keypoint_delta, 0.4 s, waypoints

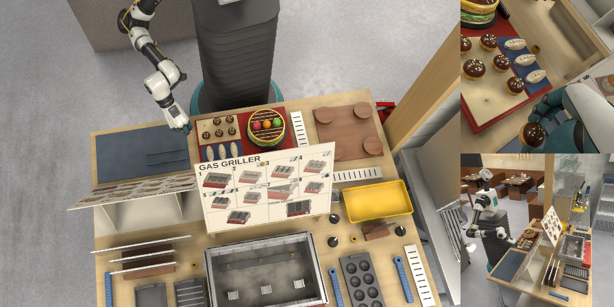R -216 1466 701, 0 100 -1, 61 0 -79, 28, tips 15 24 124, 24 67 126, 6 67 125, -10 43 56, -22 42 51. Base. Camera 1538, -2 93 37, 100 2 0

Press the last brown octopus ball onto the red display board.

R575509524503500483497501518t501517496i499491498m500492497r500500500l500500500 B500500500
